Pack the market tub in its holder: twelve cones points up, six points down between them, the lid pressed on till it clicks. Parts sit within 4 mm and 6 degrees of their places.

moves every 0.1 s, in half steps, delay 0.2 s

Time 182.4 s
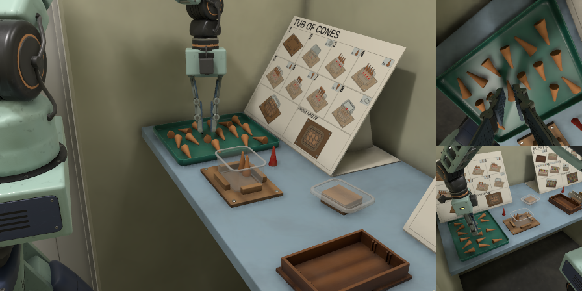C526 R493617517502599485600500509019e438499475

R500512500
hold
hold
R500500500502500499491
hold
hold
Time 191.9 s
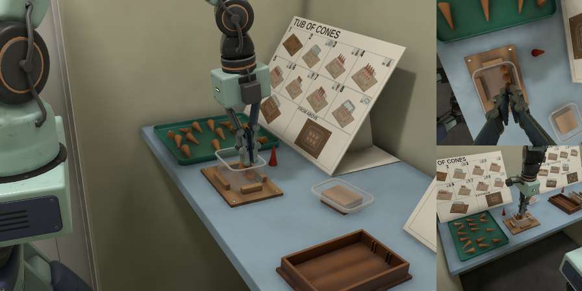C526 R517609460512599506590486541004e453472443

hold
hold
R500490500
R500474500
R503464516500498500500
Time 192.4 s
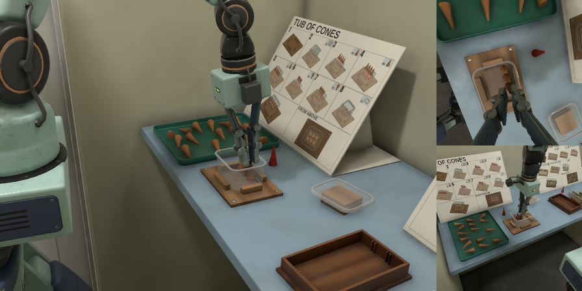C526 R517609460512599506590486542010e453472443

R510462546496494500500
R518474573492490502500
R523492593488488503500e496542568
R524506601488486503500e504554575
R523512604490486502500e508558571
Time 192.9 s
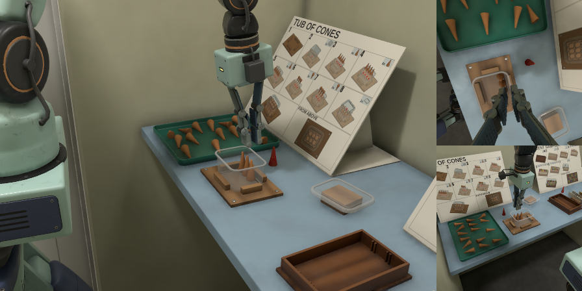C526 R519601468512599503588488546010e448472445

R522514600490486502500
R522516602490484502500
R519518595492486502500
R519518579494488501500
R515518561496492500500
